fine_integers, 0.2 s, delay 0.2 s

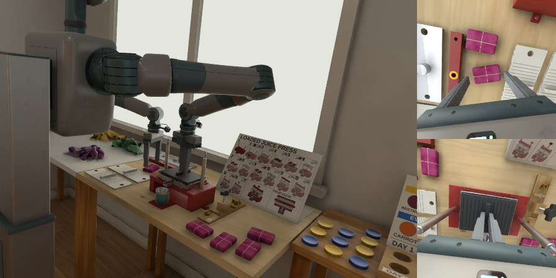R 464 -142 119, 0 0 -100, 0 -100 0, 11. L 572 185 47, 0 0 -100, -95 -32 0, 102. Base. Camera -417 -927 542, 78 59 -22, 62 -77 11
46422,-14243,11946,-31386,26,11,1135,57238,18477,4674,25477,-18378,37,10245,0,0,0

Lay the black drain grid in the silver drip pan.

46343,-14226,11411,-31379,29,15,0,57259,18474,4664,25474,-18375,43,10245,-1,0,-3
